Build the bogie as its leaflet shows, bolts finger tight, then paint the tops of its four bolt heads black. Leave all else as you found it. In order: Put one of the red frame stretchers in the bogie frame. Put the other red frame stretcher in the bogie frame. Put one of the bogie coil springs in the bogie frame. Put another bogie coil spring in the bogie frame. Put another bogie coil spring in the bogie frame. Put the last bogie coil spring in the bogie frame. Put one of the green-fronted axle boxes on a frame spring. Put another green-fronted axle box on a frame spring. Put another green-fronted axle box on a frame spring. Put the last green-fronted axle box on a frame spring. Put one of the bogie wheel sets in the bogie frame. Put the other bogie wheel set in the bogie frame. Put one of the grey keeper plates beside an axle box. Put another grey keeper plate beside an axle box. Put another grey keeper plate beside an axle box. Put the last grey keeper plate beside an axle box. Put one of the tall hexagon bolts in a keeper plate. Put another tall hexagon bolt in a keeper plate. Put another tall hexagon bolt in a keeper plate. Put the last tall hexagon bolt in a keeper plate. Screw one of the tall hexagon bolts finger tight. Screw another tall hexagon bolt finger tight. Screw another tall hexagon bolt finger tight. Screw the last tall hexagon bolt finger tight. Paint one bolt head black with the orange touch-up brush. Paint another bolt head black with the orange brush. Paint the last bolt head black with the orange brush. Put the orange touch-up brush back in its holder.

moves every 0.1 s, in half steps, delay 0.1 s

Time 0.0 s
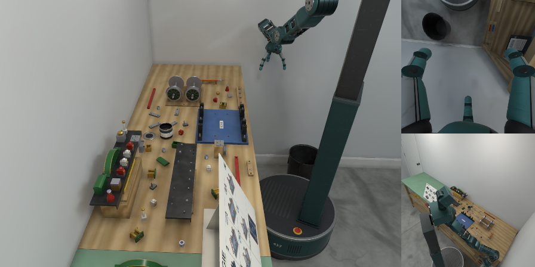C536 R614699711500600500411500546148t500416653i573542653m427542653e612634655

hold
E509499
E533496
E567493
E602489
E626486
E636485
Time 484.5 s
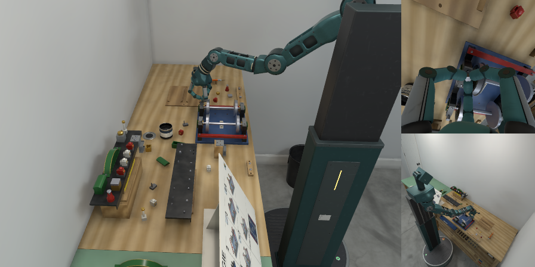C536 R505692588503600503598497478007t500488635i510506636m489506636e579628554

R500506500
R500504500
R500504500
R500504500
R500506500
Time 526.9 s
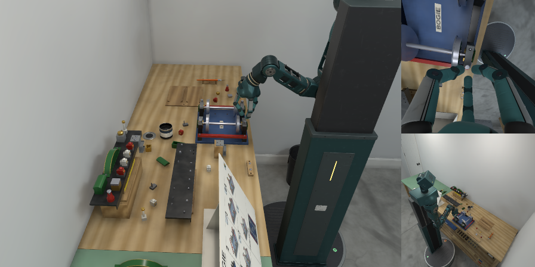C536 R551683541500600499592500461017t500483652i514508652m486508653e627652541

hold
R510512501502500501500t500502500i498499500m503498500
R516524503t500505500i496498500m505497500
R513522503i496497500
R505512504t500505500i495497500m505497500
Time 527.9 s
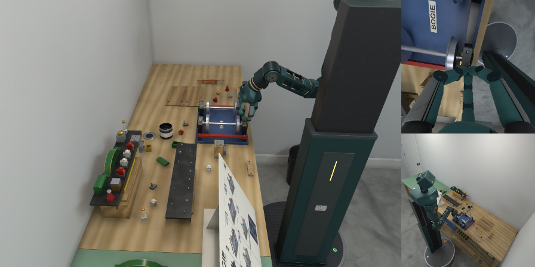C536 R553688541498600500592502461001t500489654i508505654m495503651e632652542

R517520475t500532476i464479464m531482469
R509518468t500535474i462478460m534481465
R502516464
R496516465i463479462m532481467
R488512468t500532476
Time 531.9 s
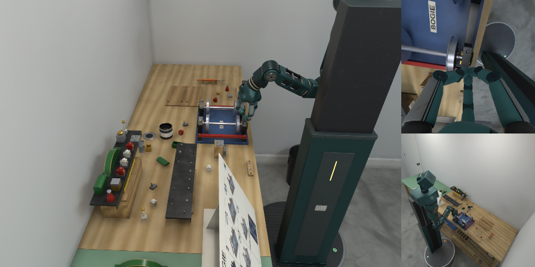C536 R553688541500600500592500461000t500494650i506503652m495503650e631652541

R518518489i466480466m532482470
R519518482t500526482i465480465m533481469
R514518475t500526481i464479464m533481468
R504518474t500527480i464479463m534480467
R489514480i463479462m534480466
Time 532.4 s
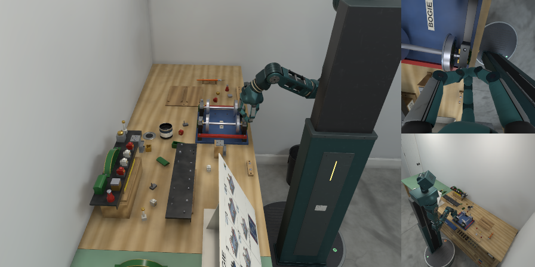C536 R555690538500600500592501461000t500494650i505503652m495503650e634653542

R474504490m535480465
R473500500
R481486507
R494474510t500525481i466480465m532481469
R506476524t500526480i465480463m533481467
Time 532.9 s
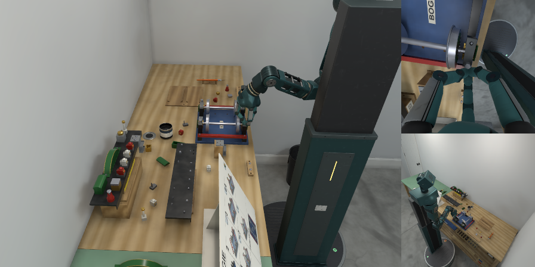C536 R551689536500600500592500461000t500494650i505503652m495503650e629652541

R512490535t500528479i463479461m535480465
R512514526
R505526510
R510522495
R516518490t500527480
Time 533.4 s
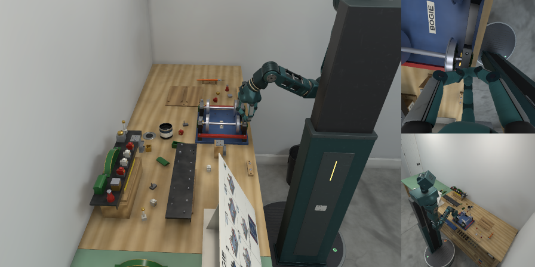C536 R553688541499600500592501461000t500494650i505503652m495503650e631652541

R519518482i463479462
R514518475
R504518474
R486510480
R475502492
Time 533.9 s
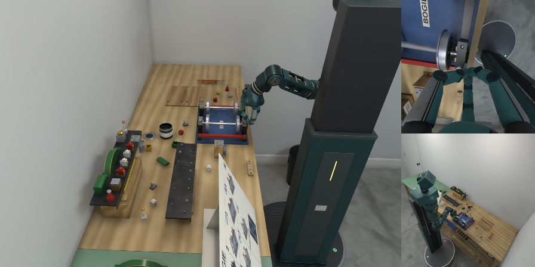C536 R555691537500600501592500461000t500494650i505503652m495503650e633653541

R472498502
R479486506
R492474509t500522484i468482469m530483473
R504476522t500524483i467481468m531482471
R514488536t500528479i463479461m535480465
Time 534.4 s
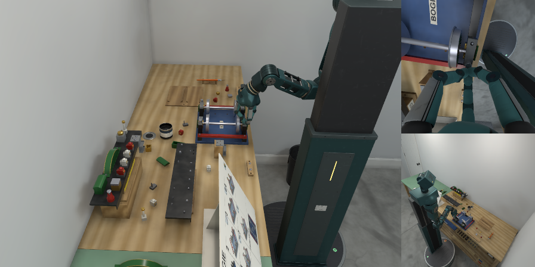C536 R551688536500600500592500461000t500494650i505503652m495503650e629652541

R513498527
hold
hold
hold
Rt500525481i466480465m532482469
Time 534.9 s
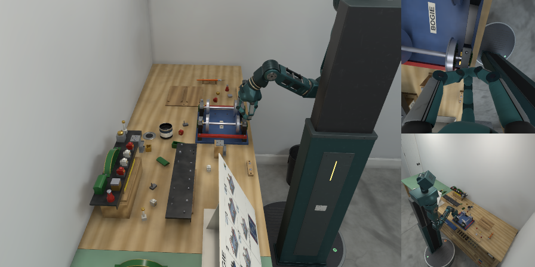C536 R553687541500600500592500461000t500494650i505503652m495503650e631652541

R500502500t500519486i472484474m526485477
R502516501t500513491i478487482m519489485
R503528500t500507495i486492489m512493492
R510522495t500501498i494496495m504498497
R516518490t500502499i491495494m506496497
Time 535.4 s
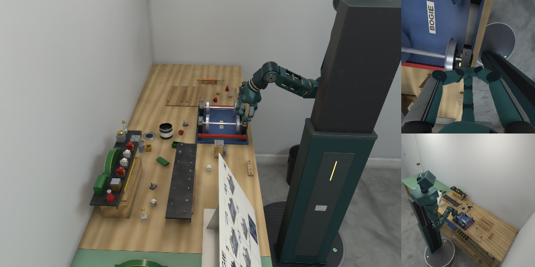C536 R553689541499600500592501461000t500493649i506503652m495503649e631652541

R517518480t500516491i476486481m521488484
R512516474t500526482i465480464m533481468
R501516474t500527481i464479462m534480466
R486506483i464479463
R477500493
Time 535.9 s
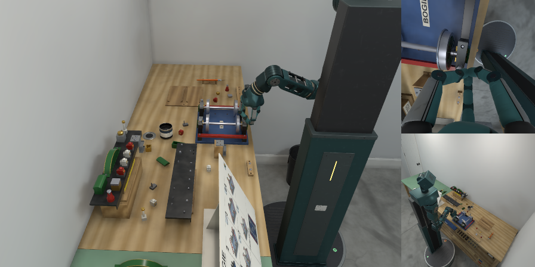C536 R555691537500600501592500461000t500494648i505503651m495503649e634653542

R475498502t500526481
R481486507
R492472509t500521486i469482471m529483474
R504476522t500523485i468481469m531482472
R512492535t500526481i464479463m534480466
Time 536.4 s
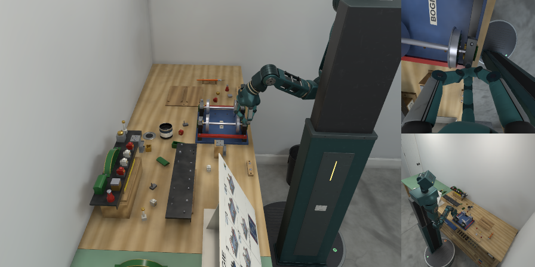C536 R551688536500600500592500461000t500494649i505503651m495503649e629652541

R513514527t500527481
R506526511m535480466
R508522497
R516516490
R517516480
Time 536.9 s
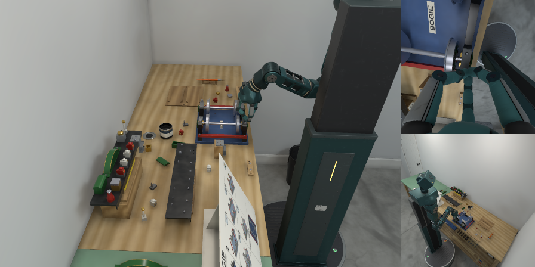C536 R554689541498600500592502461000t500494649i505503651m495503650e633652542

R514516475
R500514476
R485506481i463479462m535480465
R475500492
R475498502
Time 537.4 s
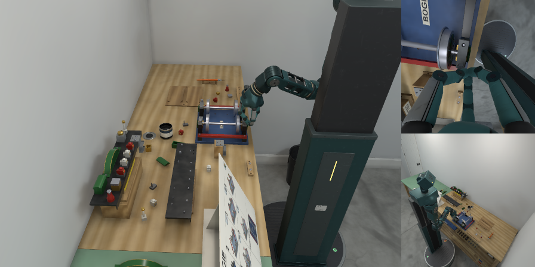C536 R554691536500600501592500461000t500494649i505503651m495503650e631652541

R481486507
R492474509t500522485i468482470m530483473
R504476522t500523484i467481468m531482471
R512490535t500527480i463479462m535480465
R513514527
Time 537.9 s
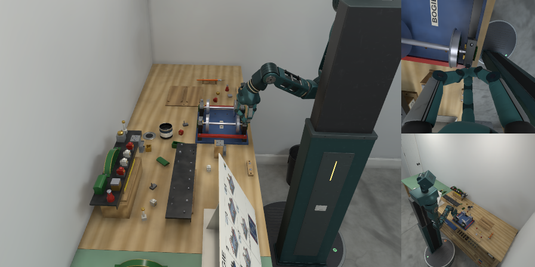C536 R552687539500600500592500461000t500494649i505503652m495503650e630652541

R506526511
R508522497
R515518489
R517518480
R514516475
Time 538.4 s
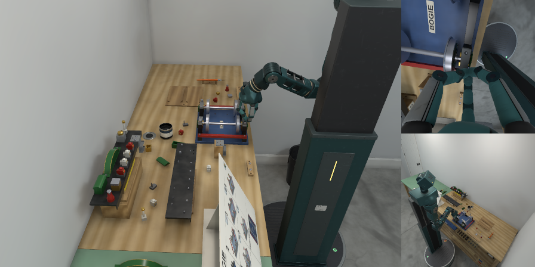C536 R554689540498600501592502461000t500495649i505503652m495503650e633652542

R503516476
R485504481
R475500492
R473498500
R479486506
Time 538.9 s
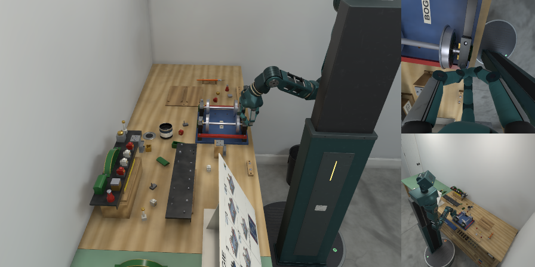C536 R553691536500600500592500461000t500495649i505503652m495503650e630652541

R492474509t500522485i468482470m530483473
R504476522t500523484i467481468m532482471
R514490536t500527480i463479462m535480465
R513514527
R508528509
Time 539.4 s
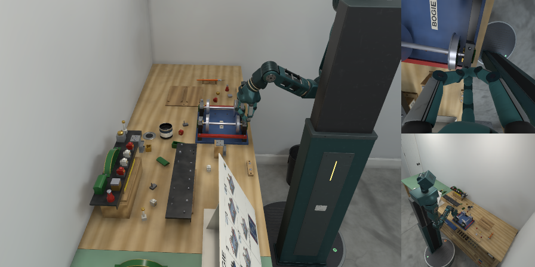C536 R553687541500600500592500461000t500494649i505503652m495503650e631652541

R510522495
R515518489
R516518482
R513516476
R504516474
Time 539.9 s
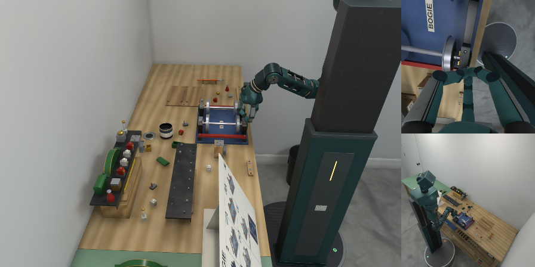C536 R554689540498600501592502461000t500495649i505503652m495503650e633652542

R485506481
R475500492
R473498500
R480484504
R492472509t500522485i468482470m530483473
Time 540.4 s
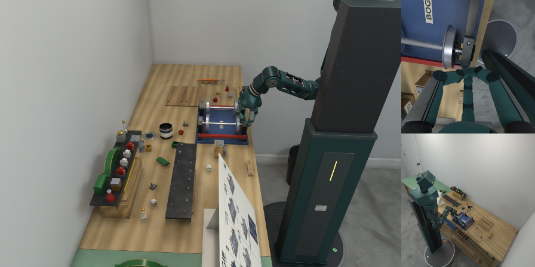C536 R552691535500600500592500461000t500495649i505503652m495503650e630652541

R504476522t500523484i467481468m532482471
R515492534t500527481i463479462m535480465
R513514527t500527480
R506526511
R508524497
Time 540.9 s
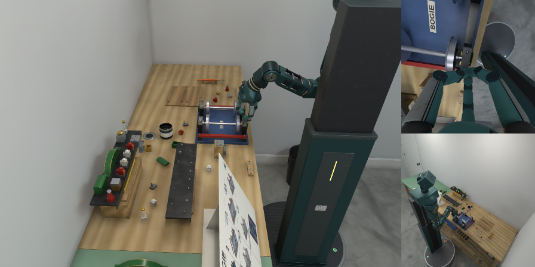C536 R553688541500600500592500461000t500494649i505503652m495503650e631652541

R515518489
R517518480
R514516475
R503516476
R485504481
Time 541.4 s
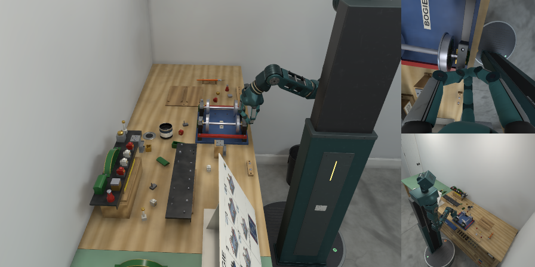C536 R555691538500600500592501461000t500495649i505503652m495503650e634652542

R475500492
R473498500
R479486506
R491472508t500525481i464479463m534480466
R497468516t500517487i473484474m526485477
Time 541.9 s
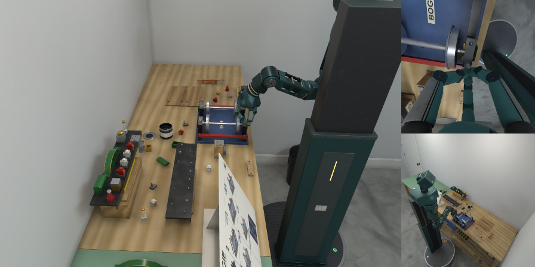C536 R551690536500600500592500461000t500494649i505503652m495503650e629652541

R499476523t500501497i493496492m506497494
R498486517t500488502i509505500m490506502
Rt500487503i511506502m488507503
hold
Rt500496502i505503502m495503502
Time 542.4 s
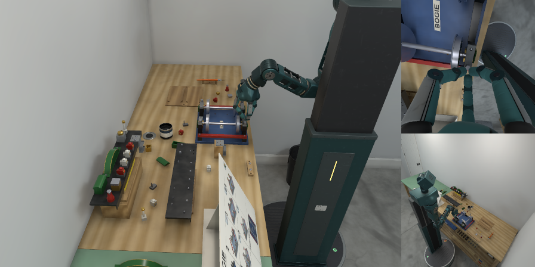C536 R551685539500600500592500461015t500483651i513508652m486508652e628652541

Rt500500501
Rm501500500
R502502501i498499500m502499500
R509508508t500504500i495497500m504497500
R516516512m504497500
R515512510t500504500i495497499m505497499
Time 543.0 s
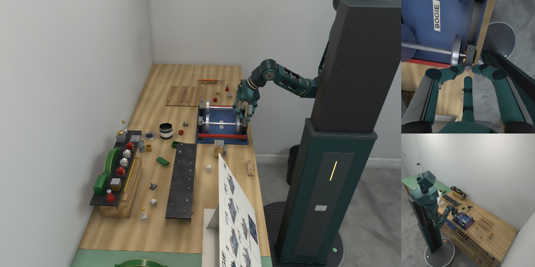C536 R551686540500600500592500461018t500482652i514508653m485509653e628652541

R506508505t500505500i494497499m505497499
R502516501m505497500
R501528498t500505500i496497500
R508522494t500505500i496498500m504498500
R515512489m501500500
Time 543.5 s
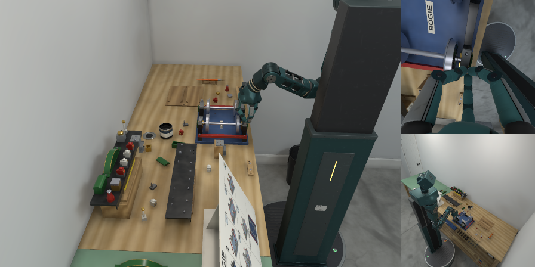C536 R553690541500600500592500461003t500489652i507504652m491505653e632652542

R514512481498500499500t500506499
R507506471t500508496i490494494m510494494
R495504469t500520488i475485481m526485481
R482504469t500529478i463479464m537479465
R470500482t500530476i461477458m538478460
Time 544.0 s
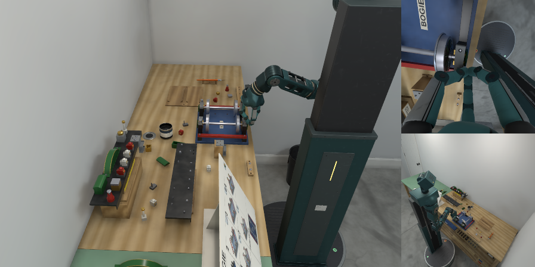C536 R556691538500600500592500461000t500494651i506503653m494504652e633652542

R467500498m538478461
R478486507
R492474512t500527479i464479463m535480465
R506476524t500529478i462478461m536479463
R514490536t500530477i462478459m537479461
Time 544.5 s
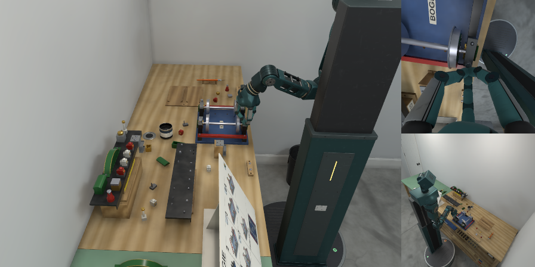C536 R551689536500600500592500461000t500494651i505503652m495503652e629652541

R512512529
R505526510
R507524495
R515522489m537479462
R517520480
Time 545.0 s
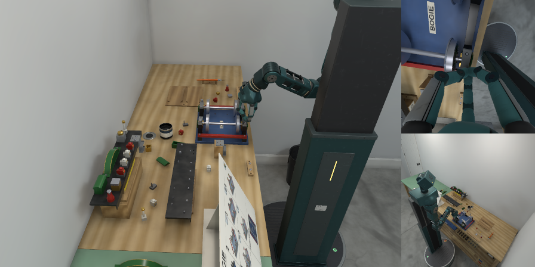C536 R553689541498600500592502461000t500494651i505503652m495503651e633652542

R514520475
R504520474
R489516480500500497500
R477504490
R473498500
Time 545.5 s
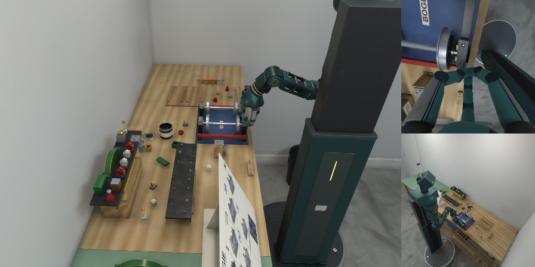C536 R554691536500600500592500461000t500495651i505503652m495503651e632652541

R479486506
R491474511t500527479i464479463m535480465
R506476524t500528478i463478461m536479463
R514492536t500530477i462478459m537479462
R513514527
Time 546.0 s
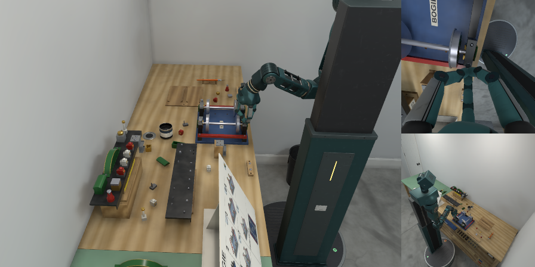C536 R551688538500600500592500461000t500494651i505503652m495503651e629652541

R505526510
R507522495
R515520489
R516520482
R513520476t500529478
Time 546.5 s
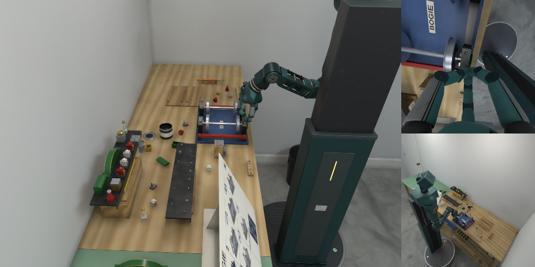C536 R554689540498600500592502461000t500495651i505503652m495503651e633652542

R502520473
R493518475
R475506489
R472500499
R479486506
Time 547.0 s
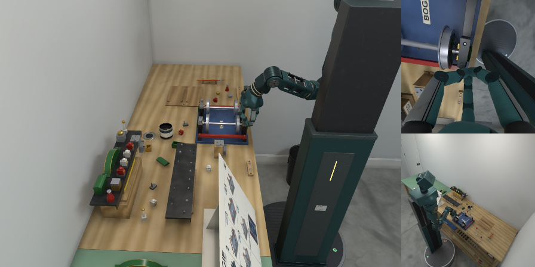C536 R553691535500600500592500461000t500495650i505503652m495503651e631652541

R491474511t500527480i464479463m535480466
R506478524t500521485i470483472m529483474
R515492534t500528477i462478459m536479462
R515514526t500529477
R506526508
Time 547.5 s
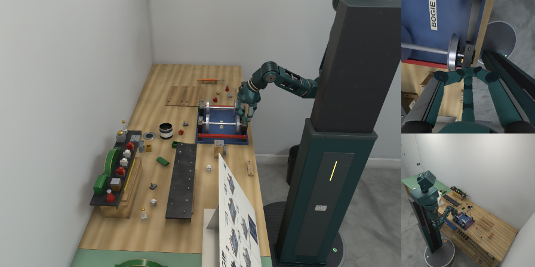C536 R553688541500600500592500461000t500494650i505503652m495503651e631652541

R507524495t500529478m537479462
R514520491
R516520482m536479463
R514518475
R504518471
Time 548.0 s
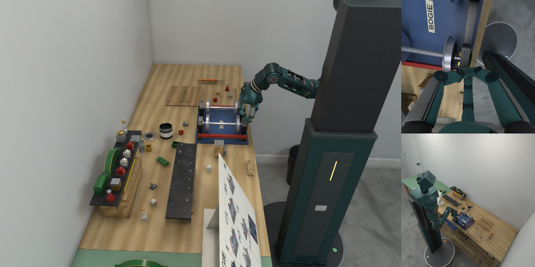C536 R554689540498600500592502461000t500495650i505503652m495503651e633652542

R490514478
R475504489
R473500500
R479486506
R491474511t500528479i463478460m536479463
